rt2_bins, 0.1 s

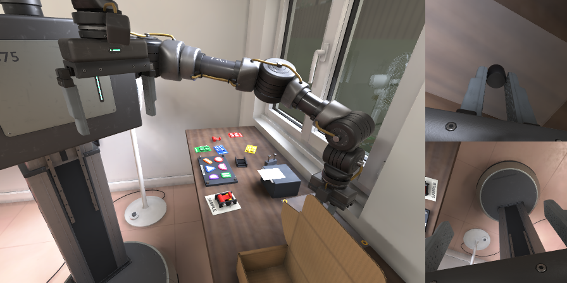R 316 34 429, 0 0 -100, 0 -100 0, 110. L 615 458 77, 1 0 -100, 95 -32 0, 23. Base. Camera 655 -116 555, -58 68 -45, 75 66 2

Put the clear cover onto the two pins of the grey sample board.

0 128 128 128 128 128 128 0 111 130 139 128 129 127 255 128 128 128
